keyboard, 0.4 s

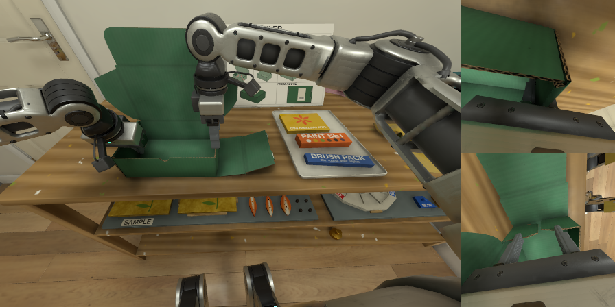R -39 259 323, -1 100 1, 3 1 -100, 64. L -276 317 323, -7 91 41, -100 -7 -2, 12. Base. Head -8 46. Camera 1143, 0 72 70, 100 0 0

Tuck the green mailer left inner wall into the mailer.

R> z3 L> f11 x2
